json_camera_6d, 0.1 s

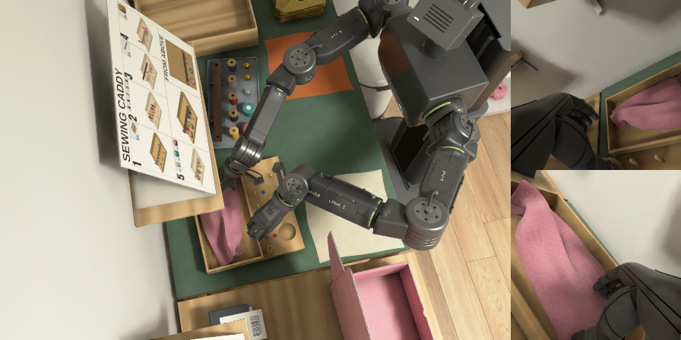R -98 71 1517, 1 38 93, -87 47 -18, 60, tips 13 2 105, 17 75 106, 3 75 105, -11 76 102, -23 77 91. L 21 141 1335, -1 40 92, 80 -55 25, 62, tips 12 -2 105, 18 -76 105, 3 -77 105, -10 -77 102, -23 -77 91. Base. Camera 1458, -4 -36 -93
{"right": {"position": [-0.098, 0.071, 1.517], "rotation": [0.501, 0.799, -0.332, -0.865, 0.469, -0.179], "gripper": 0.060, "thumb": [0.013, 0.002, 0.105], "index": [0.017, 0.075, 0.106], "middle": [0.003, 0.075, 0.105], "ring": [-0.011, 0.076, 0.102], "little": [-0.023, 0.077, 0.091]}, "left": {"position": [0.021, 0.141, 1.335], "rotation": [-0.605, -0.734, 0.309, 0.796, -0.552, 0.250], "gripper": 0.062, "thumb": [0.012, -0.002, 0.105], "index": [0.018, -0.076, 0.105], "middle": [0.003, -0.077, 0.105], "ring": [-0.010, -0.077, 0.102], "little": [-0.023, -0.077, 0.091]}, "base": [0.000, 0.000, 0.000]}

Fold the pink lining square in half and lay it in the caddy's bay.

{"right": {"position": [-0.099, 0.067, 1.520], "rotation": [0.502, 0.798, -0.332, -0.865, 0.469, -0.181], "gripper": 0.060, "thumb": [0.011, 0.003, 0.104], "index": [0.017, 0.075, 0.105], "middle": [0.004, 0.076, 0.105], "ring": [-0.011, 0.076, 0.102], "little": [-0.023, 0.078, 0.091]}, "left": {"position": [0.021, 0.141, 1.335], "rotation": [-0.605, -0.734, 0.309, 0.796, -0.552, 0.249], "gripper": 0.062, "thumb": [0.013, -0.002, 0.105], "index": [0.018, -0.076, 0.105], "middle": [0.003, -0.076, 0.105], "ring": [-0.010, -0.077, 0.102], "little": [-0.023, -0.078, 0.091]}, "base": [0.000, 0.000, 0.000]}
